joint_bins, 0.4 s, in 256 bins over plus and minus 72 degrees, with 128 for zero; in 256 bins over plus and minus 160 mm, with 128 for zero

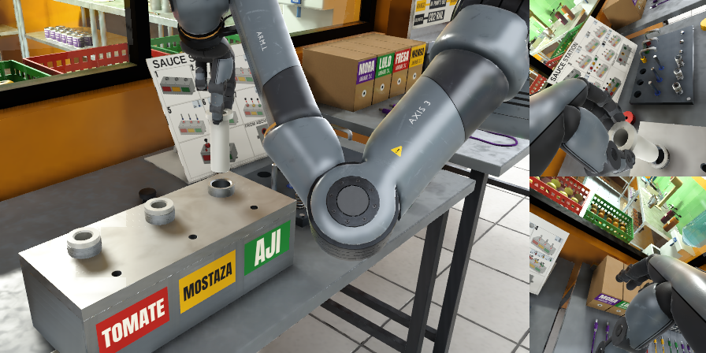R joints 12 79 31 132 74 -113 56, 432 -396 466, -1 0 -100, 90 -43 -1, 96, tips 17 -13 122, 29 106 123, 6 107 125, -18 107 121. L joints 9 48 12 129 81 -97 -20, 463 274 271, 0 1 -100, -53 85 1, 37, tips 16 -19 123, 26 -72 124, 6 -72 124, -14 -43 57. Torso joints 691. Base. Camera -67 907 543, 51 -74 -43, -82 -58 3

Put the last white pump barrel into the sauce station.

128 128 128 128 128 128 128 255 128 128 128 128 128 128 128 128 128 128 128 128 124 126 126 129 125 131 125 59 128 128 128 128 128 128 128 128 128 128 128 128 128 128 128 128
